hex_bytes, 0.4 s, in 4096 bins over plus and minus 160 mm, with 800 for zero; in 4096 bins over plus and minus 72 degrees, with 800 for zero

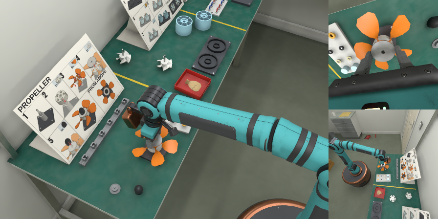R -17 1015 596, 0 100 0, -43 0 -90, 57. Camera 1920, 2 81 58, 100 -2 0

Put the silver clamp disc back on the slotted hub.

7FC7FE84D800800800896
